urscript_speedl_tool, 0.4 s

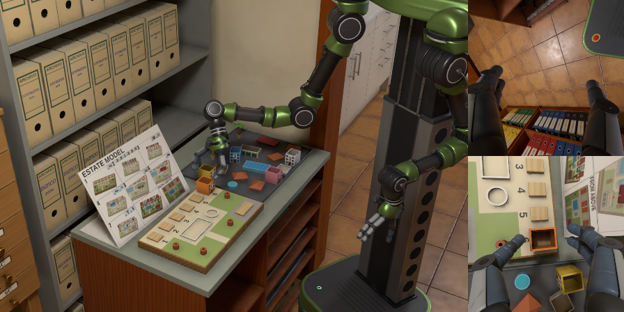R -105 1191 1846, -40 85 -35, -85 -20 50, 68, tips 0 -43 145, 12 42 147, -12 42 147. L 496 1267 1543, -37 90 -23, 78 43 46, 126, tips 0 75 145, 12 -74 147, -12 -74 147. Base. Camera 2095, 0 52 85, 100 0 0

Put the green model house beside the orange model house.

speedl(in_tool([-0.088, 0.045, -0.062, -0.32, 0.23, -1.26]), a=5) # right
rq_move(116) # right
set_thumb([0.000, 0.000, 0.000]) # right
set_index([0.000, 0.000, 0.000]) # right
set_middle([0.000, 0.000, 0.000]) # right
speedl(in_tool([0.000, 0.000, 0.000, 0.00, 0.00, 0.00]), a=5) # left
rq_move(0) # left
set_thumb([0.000, 0.000, 0.000]) # left
set_index([0.000, 0.000, 0.000]) # left
set_middle([0.000, 0.000, 0.000]) # left
set_base([0.000, 0.000, 0.000])
